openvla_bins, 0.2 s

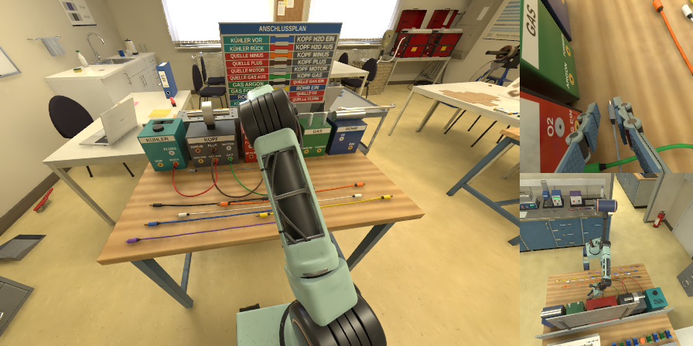R 161 -98 807, 54 57 62, 17 65 -74, 24. Base. Head -9 41. Camera 547, 0 -75 -66

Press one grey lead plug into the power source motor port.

128 129 130 128 129 129 44 128 128 128 128 128
